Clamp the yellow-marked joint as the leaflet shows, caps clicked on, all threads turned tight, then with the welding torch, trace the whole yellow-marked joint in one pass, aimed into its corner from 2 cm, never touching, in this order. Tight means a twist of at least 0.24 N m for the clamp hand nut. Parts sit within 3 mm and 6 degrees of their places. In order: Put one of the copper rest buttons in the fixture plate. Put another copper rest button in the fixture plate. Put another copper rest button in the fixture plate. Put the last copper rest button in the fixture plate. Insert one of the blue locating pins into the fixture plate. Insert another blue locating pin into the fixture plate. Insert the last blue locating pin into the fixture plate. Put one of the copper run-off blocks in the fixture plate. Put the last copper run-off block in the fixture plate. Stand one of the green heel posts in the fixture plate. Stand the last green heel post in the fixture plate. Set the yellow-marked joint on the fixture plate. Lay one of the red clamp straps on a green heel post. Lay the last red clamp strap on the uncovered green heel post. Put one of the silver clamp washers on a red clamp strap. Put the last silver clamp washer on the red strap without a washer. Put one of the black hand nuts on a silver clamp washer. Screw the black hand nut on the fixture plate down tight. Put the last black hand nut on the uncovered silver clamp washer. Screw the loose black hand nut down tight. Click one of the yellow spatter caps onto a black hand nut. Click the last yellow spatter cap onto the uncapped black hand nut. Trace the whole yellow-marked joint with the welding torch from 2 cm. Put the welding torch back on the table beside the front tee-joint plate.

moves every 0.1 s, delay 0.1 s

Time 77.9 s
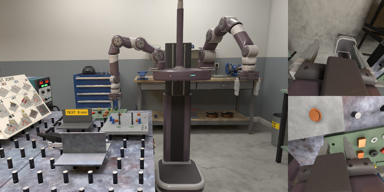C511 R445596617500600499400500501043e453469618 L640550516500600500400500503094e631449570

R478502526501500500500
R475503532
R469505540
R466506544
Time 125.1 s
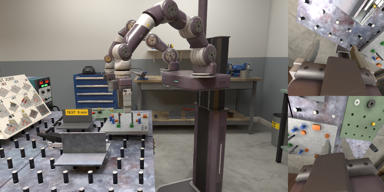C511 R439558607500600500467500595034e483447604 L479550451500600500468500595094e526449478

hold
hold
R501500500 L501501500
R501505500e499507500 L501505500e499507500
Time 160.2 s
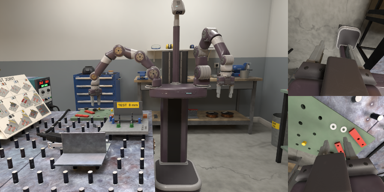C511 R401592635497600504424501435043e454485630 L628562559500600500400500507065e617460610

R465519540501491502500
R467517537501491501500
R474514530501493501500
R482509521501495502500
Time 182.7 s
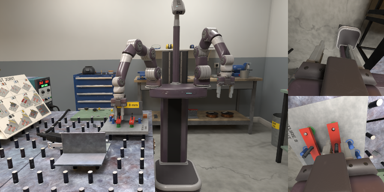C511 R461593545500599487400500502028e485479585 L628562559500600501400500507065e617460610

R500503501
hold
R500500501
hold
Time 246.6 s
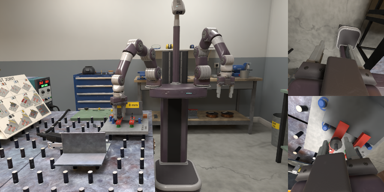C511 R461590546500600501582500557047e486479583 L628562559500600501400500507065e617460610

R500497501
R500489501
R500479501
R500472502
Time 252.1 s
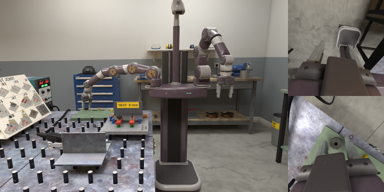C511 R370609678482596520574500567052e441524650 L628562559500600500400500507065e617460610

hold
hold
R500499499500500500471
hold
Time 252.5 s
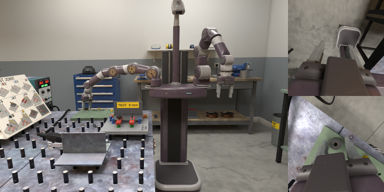C511 R370610678481596520574500567047e441525650 L628562559500600500400500507065e617460610

hold
hold
R502495499
R503487498
R507481492
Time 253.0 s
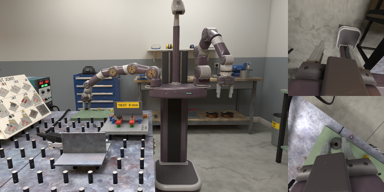C511 R370610678482596520574500567035e441525650 L628562559500600500400500507065e617460610

R515481483
R523482474
R530482466500501500500
R534481460
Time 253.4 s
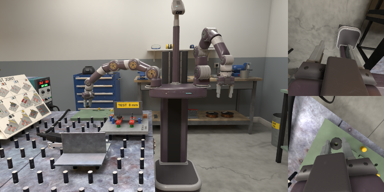C511 R375603672481596520574500567035e444510647 L628562559500600500400500507065e617460610

R536480458
R537480457
R537481457499501498500
R537481458
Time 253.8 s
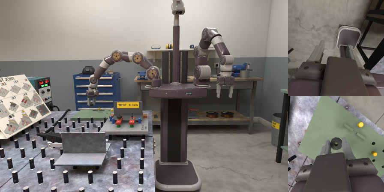C511 R389595655480596521574501567035e451493637 L628562559500600500400500507065e617460610

R537481458
R537480458500501499500
R537480457
R536481458499501499500
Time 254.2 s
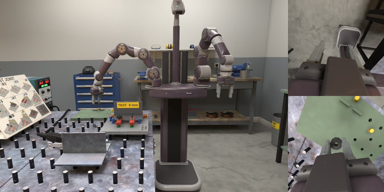C511 R404587638481596521575500566035e462480627 L628562559500600500400500507065e616460610

R536481458
R537481458
R537481458500501499500
R537481458
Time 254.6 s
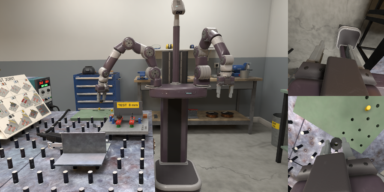C511 R418579620481596521576501566035e474472619 L628562559500600500400500507065e616460610

R537481458
R536481458499501499500
R536481458
R536482457
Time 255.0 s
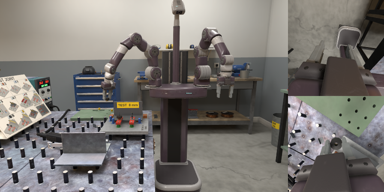C511 R433571603481596522576501565035e486466613 L628562559500600500400500507065e616460610

R537483457
R538487457499501498500
R538492456
R537498455
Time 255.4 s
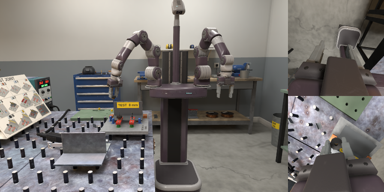C511 R448565585481596522577500564035e495462608 L628562559500600500400500507065e616460610

R538504455499501499500
R538510456
R537515458
R535518459
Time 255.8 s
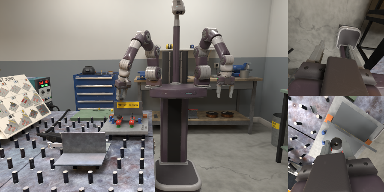C511 R463566567482596522577500563035e500465599 L628562559500600500400500507065e616460610

R534518460499501499500
R530516466
R522512475
R514507485
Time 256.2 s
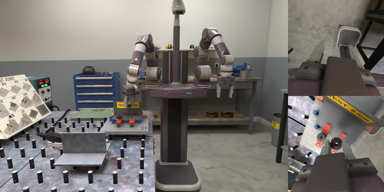C511 R476573551482596522578500562035e503471587 L628562559500600500400500507065e616460610

R506503494
hold
R500499500
hold
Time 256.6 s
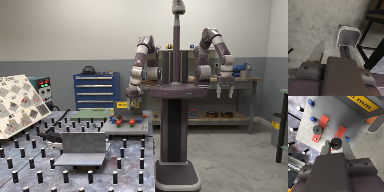C511 R480576547483596522578500562035e504473584 L628562559500600500400500507065e616460610

R501500499
R502502497
R502503497501500500500
R501504498
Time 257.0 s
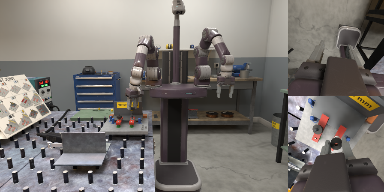C511 R480576546483596522578500563035e505474583 L628562559500600500400500507065e617460610

R500505500
R500506501
R500508502
R500513501
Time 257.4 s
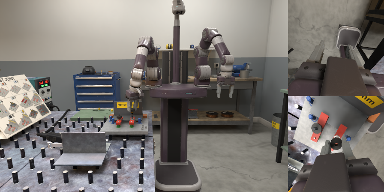C511 R480578546483596523578499562035e504476581 L628562559500600500400500507065e616460610

R500516501
R500517501
R500514501
R500510501
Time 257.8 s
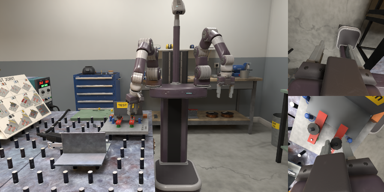C511 R480585546483596523578499562035e503479578 L628562559500600500400500507065e616460610

R500505501
hold
hold
hold
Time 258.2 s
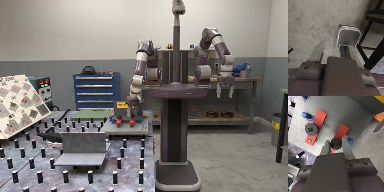C511 R480587546483596523578499562035e503481577 L628562559500600500400500507065e617460610

R500499500
hold
hold
hold
R500499501
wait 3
R500499501500500500511
hold
hold
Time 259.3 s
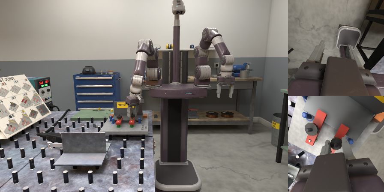C511 R480587546483596523578499562044e503481577 L628562559500600500400500507065e617460610

hold
R500499501498499499500
R500499501492496493500
R500498501488488488500
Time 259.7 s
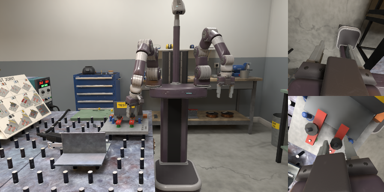C511 R480587546484597521577499563046e503480578 L628562559500600501400500507065e616460610

R499499501491471487500
R500500500495456490500
R501501499496449492500
R502501499495449494500
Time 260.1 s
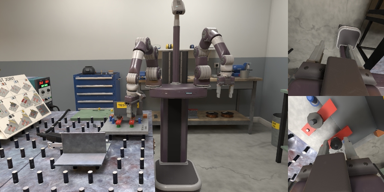C511 R480588546496600505541497591046e500477583 L628562559500600500400500507065e617460610

R501500500497453496500
R500499501499457498500
R500499501500454500500
R501500501500449500500
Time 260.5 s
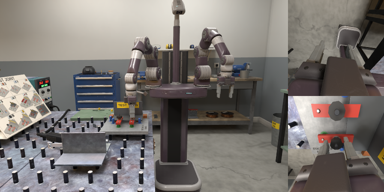C511 R480588545500600500476500597046e498476585 L628562559500600500400500507065e617460610

R501500501500446500500
R500499501500445500500
R500499501500446501500
R500499501500446501500
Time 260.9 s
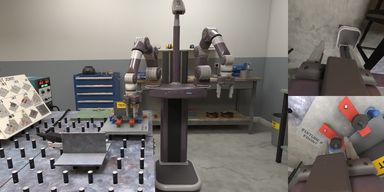C511 R481588545501600500415501552046e498476585 L628562559500600500400500507065e616460610

R501499501500446501500
R500499501500446501500
R500499501500446501500
R500499501501446501500
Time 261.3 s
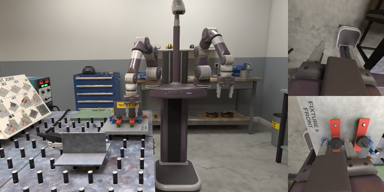C511 R481588545500600500403500477046e498476585 L628562559500600500400500507065e616460610

R501499501501446500500
R501499501500446500500
R500500501500446500500
R500499501500446501500
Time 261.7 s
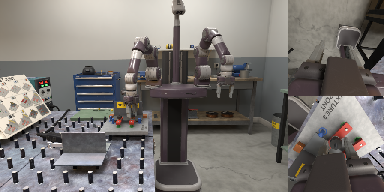C511 R481588545500600500447500415046e498476584 L628562559500600500400500507065e616460610

R500499501500446501500
R500499501500446501500
R500499501500445500500
R500499500500446500500
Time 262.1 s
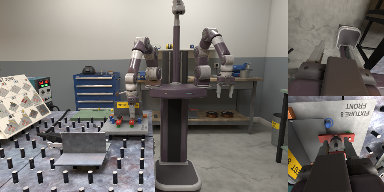C511 R481588545500600500522501402046e498476584 L628562559500600500400500507065e616460610

R500499500500450500500
R500499501499458500500
R500499501499475500500
R500499501500491500500
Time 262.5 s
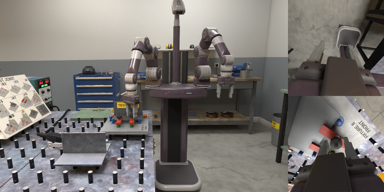C511 R481588545500600500577500436046e498476584 L628562559500600501400500507065e616460610

hold
R501499501500500500500
R501499501499500500476
hold
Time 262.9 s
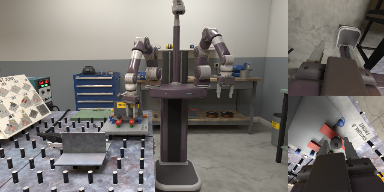C511 R481588545500600500579500439046e498476584 L628562559500600501400500507065e617460610

R501499501500506501500
R501500501500527501500
R501500501500549500500
R501500501500560499500
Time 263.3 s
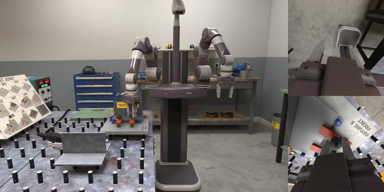C511 R481588545499600500562500422035e498475584 L628562559500600500400500507065e616460610

R501500501500562499500
R501500501499562499500
R501500501499562500500
R501500501499563499500
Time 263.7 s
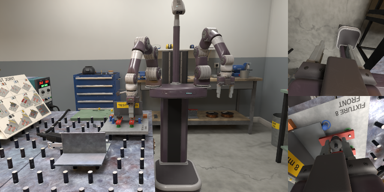C511 R481588545499600500479500402035e498476584 L628562559500600500400500507065e616460610

R501499501499562499500
R501499501499562499500
R501499501500562500500
R501499500500562499500
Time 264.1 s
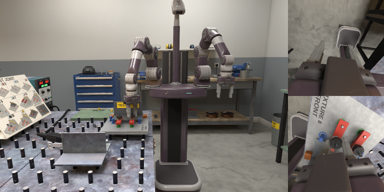C511 R481588545500600501411500455035e498476584 L628562559500600501400500507065e616460610

R501499500499562499500
R501499500499562499500
R501499500499562499500
R501499500499562499500
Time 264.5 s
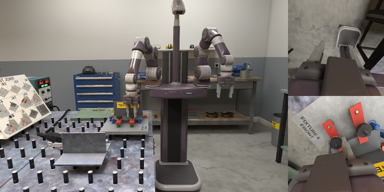C511 R481588545500600501409500541035e498476584 L628562559500600500400500507065e617460610

R500499500499562499500
R500499500499562499500
R500499500499562499500
R500499500499562499500
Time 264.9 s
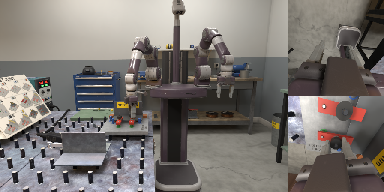C511 R481588545500600501475499597035e498476584 L628562559500600500400500507065e617460610

R500499501498562500500
R500499501499561500500
R500499501499561500500e502502504 Le500499500
R500499501499562500500
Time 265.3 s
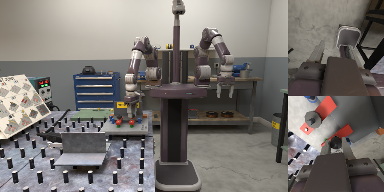C511 R481588545501600500559499581035e498476584 L628562559500600500400500507065e617460610

R500499501499562500500
R500499501499561500500
R500499501499556500510
R500499501500535500509
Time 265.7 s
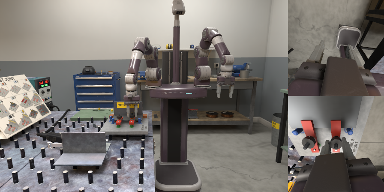C511 R481588545500600500600500506036e498476585 L628562559500600500400500507065e617460610

R500499501500513500500
hold
R501500501500494500500
R501500501500473500500
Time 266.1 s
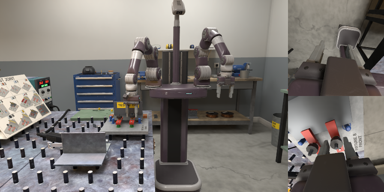C511 R481588545500600500599500485044e498476585 L628562559500600501400500507065e617460610

R501499501500451500500
R500499501500440501500
R500499501500438501500
R500499501500438500500
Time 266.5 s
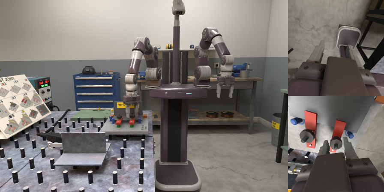C511 R481589545500600500586500551044e498476585 L628562559500600500400500507065e617460610

R500499501500438500500
R500499501500438500500
R500499501500438500500
R500499501500438501500
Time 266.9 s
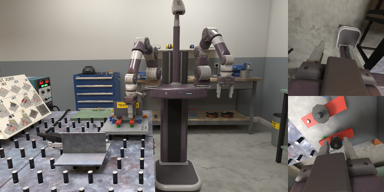C511 R481589545501600500514500599044e498476585 L628562559500600500400500507065e617460610

R500499501500439501500
R501499501500439501500
R501499501501438500500
R500499501501438500500
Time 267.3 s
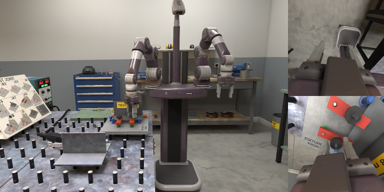C511 R481589545500600500432500574044e498476585 L628562559500600500400500507065e617460610

R500499501500438500500
R500499501500439501500
R500499501500439501500
R500499501500438501500
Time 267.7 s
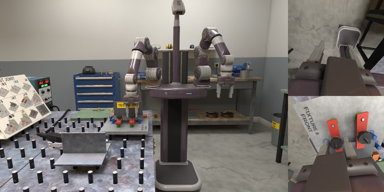C511 R481589545500600501400500494044e498476584 L628562559500600500400500507065e617460610

R500499501500438500500
R500499501500438500500
R500499501500439501500
R500499501500439501500
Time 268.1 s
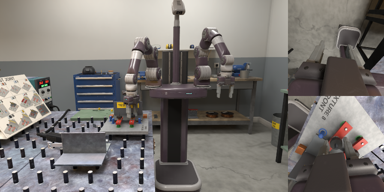C511 R481589545500600501442501418044e498476584 L628562559500600500400500507065e617460610

R500499500500438501500
R500499501500438500500
R500499501500438500500
R500499501500438501500
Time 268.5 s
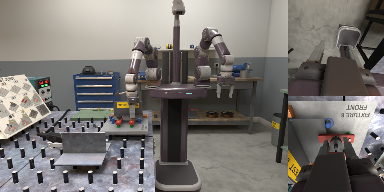C511 R481588545500600500527500404044e498476584 L628562559500600500400500507065e617460610

R501499501500444501478
R501499501500466500500
R501499501500487500500
hold
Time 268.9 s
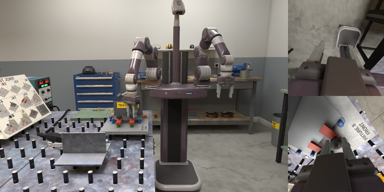C511 R481588545499600500579500439035e498476584 L628562559500600500400500507065e617460610

hold
hold
R500499501500525499500
R500499501499550499500
R501499501499561500500
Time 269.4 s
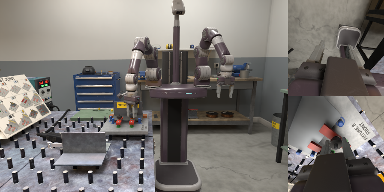C511 R481588545499600500571500430035e498476584 L628562559500600500400500507065e617460610

R501499501499561500500
R501499501499562499500
R501499501499562499500
R501499501499562499500
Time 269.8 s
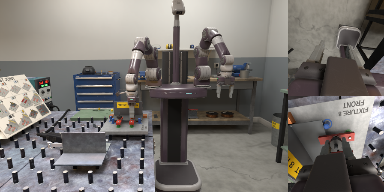C511 R481589545499600501492501400035e498476584 L628562559500600501400500507065e617460610

R501499501499562499500
R501499501499562499500
R501499501499562500500
R501499501500562500500
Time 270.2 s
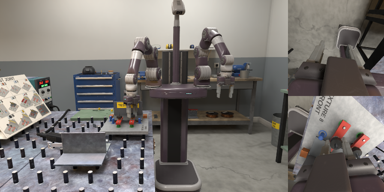C511 R481589545500600501417500444035e498476584 L628562559500600500400500507065e617460610

R501499501499562499500
R501499501499561499500
R501499501500562499500
R501499501500562499500
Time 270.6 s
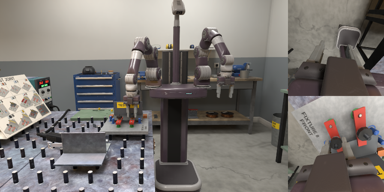C511 R481589545500600500404500529035e498476584 L628562559500600500400500507065e617460610

R501499501499562499500
R501499501499561499500
R500499501499561499500
R500499501499562499500
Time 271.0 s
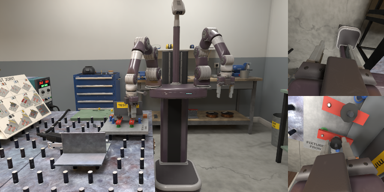C511 R481589545500600501462499593035e498476584 L628562559500600501400500507065e617460610

R500499501499562499500
R500499501499562500500
R500499501499562500500
R500499501499562500500
